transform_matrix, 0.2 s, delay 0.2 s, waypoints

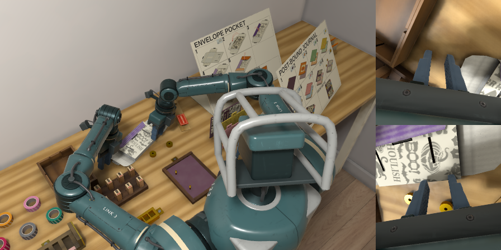R 546 -52 31, 9 25 -97, 35 -92 -20, 32. L 548 172 28, -1 28 -96, 34 -90 -27, 23. Base. Camera -224 403 1010, 54 -42 -72, -62 -79 0
right matrix: 0.934 0.348 0.085 0.546 0.319 -0.915 0.247 -0.052 0.164 -0.203 -0.965 0.031; gripper: 0.032
left matrix: 0.940 0.341 -0.009 0.548 0.330 -0.901 0.281 0.172 0.088 -0.267 -0.960 0.028; gripper: 0.023
base: 0.000 0.000 0.000

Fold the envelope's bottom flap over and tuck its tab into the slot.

right matrix: 0.937 0.340 0.079 0.546 0.312 -0.918 0.246 -0.051 0.156 -0.206 -0.966 0.026
left matrix: 0.940 0.330 -0.082 0.530 0.328 -0.820 0.469 0.161 0.087 -0.468 -0.880 0.024
